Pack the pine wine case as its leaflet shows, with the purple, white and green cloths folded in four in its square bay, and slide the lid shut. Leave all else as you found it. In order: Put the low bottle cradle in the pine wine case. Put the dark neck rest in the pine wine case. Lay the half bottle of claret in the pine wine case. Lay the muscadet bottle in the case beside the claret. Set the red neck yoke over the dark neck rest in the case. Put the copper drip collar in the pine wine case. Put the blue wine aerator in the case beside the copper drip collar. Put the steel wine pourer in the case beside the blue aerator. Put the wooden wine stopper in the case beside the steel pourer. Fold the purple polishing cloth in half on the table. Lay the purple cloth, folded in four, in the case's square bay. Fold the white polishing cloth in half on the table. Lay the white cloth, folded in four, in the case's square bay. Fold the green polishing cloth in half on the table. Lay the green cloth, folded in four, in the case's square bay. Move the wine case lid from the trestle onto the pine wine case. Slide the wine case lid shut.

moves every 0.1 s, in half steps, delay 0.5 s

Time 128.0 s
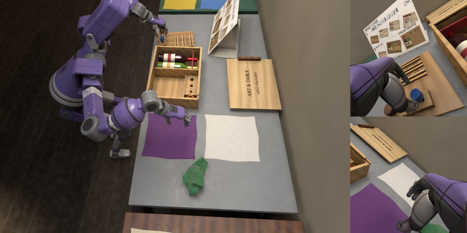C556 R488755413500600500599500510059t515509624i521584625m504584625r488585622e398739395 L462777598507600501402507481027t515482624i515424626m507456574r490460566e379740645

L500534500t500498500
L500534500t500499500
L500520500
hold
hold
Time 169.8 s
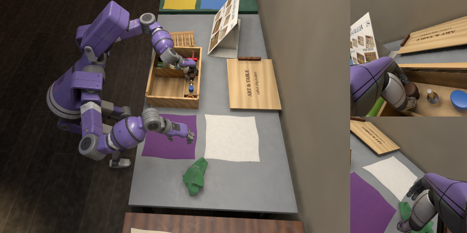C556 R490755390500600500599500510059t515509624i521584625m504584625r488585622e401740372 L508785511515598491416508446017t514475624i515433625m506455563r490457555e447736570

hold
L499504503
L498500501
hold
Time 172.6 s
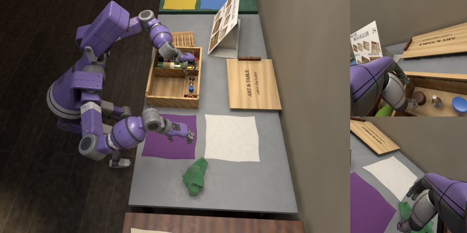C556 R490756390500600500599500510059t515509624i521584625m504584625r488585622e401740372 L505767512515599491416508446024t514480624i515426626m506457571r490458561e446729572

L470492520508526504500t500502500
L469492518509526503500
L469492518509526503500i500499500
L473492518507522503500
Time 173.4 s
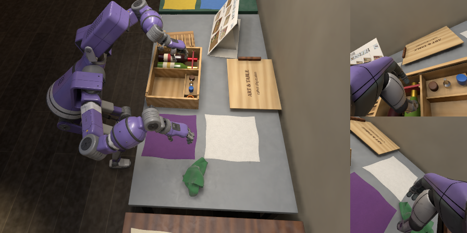C556 R490755390500600500599500510059t515509624i521584625m504584625r488585622e401740372 L491757520509600498403508478028t515483624i515424626m506456574r490460566e437722587

L497500499500502500500
hold
L500500500
hold
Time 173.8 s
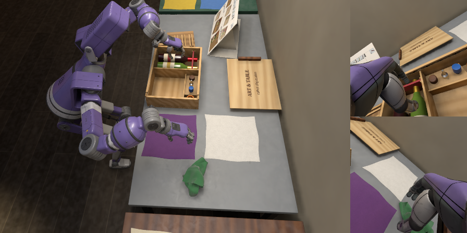C556 R490755390500600500599500510059t515509624i521584625m504584625r488585622e401740372 L487756523507600501401507489028t515483624i515423626m506456574r490460566e434722591

Lt500503501i501496501m500500504r500500501
Lt500512501i501486501m499499519r500501513
Lt500522501i501477500m498472544r498492537
Lt500525498i505476498m498446545r497456553
Lt500518497i502485497m499447530r496440542
Li504494498m500461508r498447519
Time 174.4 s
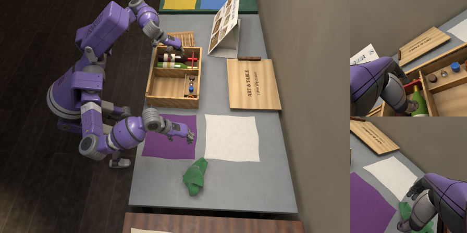C556 R490755390500600500599500510059t515509624i521584625m504584625r488585622e401740372 L487756523507600501401507490028t515483624i515423626m506456575r490460566e434723591

Lm500482500r501470501
Lr501486498
hold
hold
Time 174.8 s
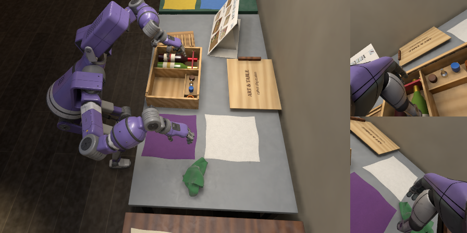C556 R490755390500600500599500510059t515509624i521584625m504584625r488585622e401740372 L487756523507600501401507490082t515506625i518398625m504421623r487439615e434723591

R498500516 L499500503t500498501i501498500m500502500r500502500
R499502534500498500500t500501500r500499500 L497502507t500496501i501500500m500503500
R500502555t500506500i500497500m500499500 L498502511498502501500m500504500r500504500
R499502570500498500500t500502500i500498500m500498500r500498500 L497502514498504501500t500494501i500502500r500502500
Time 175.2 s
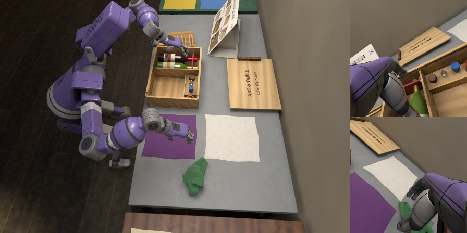C556 R490755390500600500599500510059t515509624i521584625m504584625r488585622e401740372 L487756523507600501401507490096t515512623i520398625m504394625r487395622e434723591

R499502592502496499500t500506500i500496500r500498500 L495504518501506502500t500495501i500505500m500505500r500504500e485498517
R499504607502494499500t501514498i500492499m500495499r500497500 L493504519501506502500t500494500m500505500r500507500
R499504614499494498500t500502500i500499500m500499500 L494502521t500495500i500504500m500505500r500505500
R499504614499494498500t500507499i500495500m500496500r500497500e562508524 L494504521498504501500t500494500i500504500m500507500r500506500
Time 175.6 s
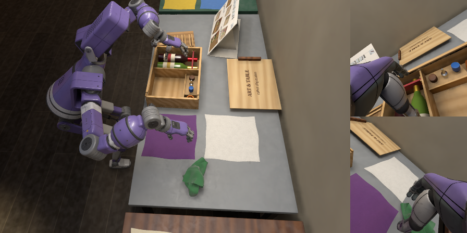C556 R490756395500600500599500511059t515510624i521584625m504584625r488585622e402740373 L486756524507600501401507490096t515509624i521398625m504396625r487396622e433723592

R498504609502496499500t499494501i500502501m500499501 L496504519499506503500t500495500i500504500m500505500r500505500
R498504612502494499500t500497500i500499500m500498500r500498500 L494502521501506502500t500493500i500506500m500507500r500507500
R499504611m500498500r500498500 L494502521501506502500t500495500i500510500m500510500r500510500
R499504611500496500500t500501500i500498500m500497500r500497500 L493504519498506501500t500494500i500511500m500507500r500506500
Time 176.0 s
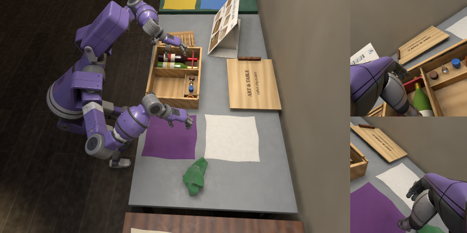C556 R490756416501600500599499514044t515520624i521577625m504580625r488582622e411743376 L485757528506600501400506494085t515502625i521403626m504401625r487402622e430723596

R499504614502494499500t500505500i500497500m500499500 L494504521498506501500t500491500i500510500m500510500r500509500
R497504608502494499500t500502500i500498500m500498500e568498563 L496502519501504502500t500494500i500504500
R497504593502496499500t500505500i500497500m500498500r500498500e557496556 L497502517501504502500t500491500i500505500
R499504578500496500500t501509498i500494499m500496499 L496502515t500497500i500505500m500505500r500505500
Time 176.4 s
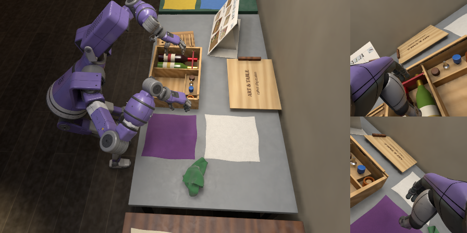C556 R489757440502600500598498518046t515517624i521577626m504579625r488579622e427745383 L484757532505600501400505498072t515496624i521409626m504409625r488409622e426725600

R499502560500496500500t500501500i500499500m500499500 L497502509500502500500t500497500i500505500m500505500r500505500
R499500539t500497500i500501500 L499500506500502500500t500497500i500504500m500505500r500505500
R501500519t499494501 Lt500499500i500501500m499500500
L498500501t501494499i500504499m500501499
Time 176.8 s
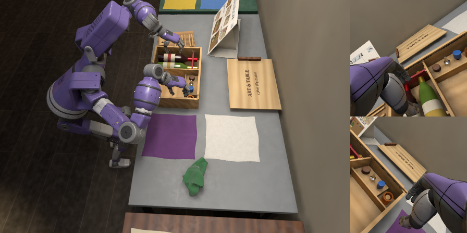C556 R489758464503600500598497521041t515520624i521575625m504576625r488577622e442745397 L483758536504600500400504502053t515488624i521420626m504420625r488419622e423727604

Lt500499500i500501500m500501500
Lt500496500i500502500
Lt500491499i500504500m500503500
Lt500500501i500499500m500500501
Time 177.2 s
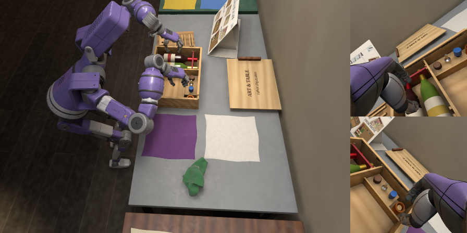C556 R489758476503600500597497523037t515522624i521573625m504574625r488575622e448745404 L482758538504600500400503504043t515483624i521425626m504425625r488424622e421727605

R501502502 Lt500502500m500499500
Lm500499500
hold
Lt500501500
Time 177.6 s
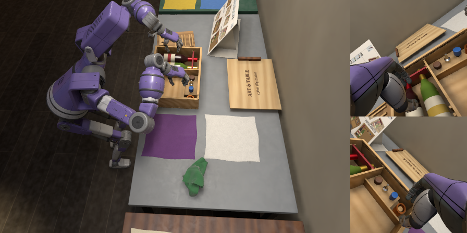C556 R489758476503600501597497523039t515520624i521574625m504574625r488575622e448745404 L482758538503600500400503504036t515478624i521428625m504426625r488425622e421727605

hold
hold
B500499499
B498496498
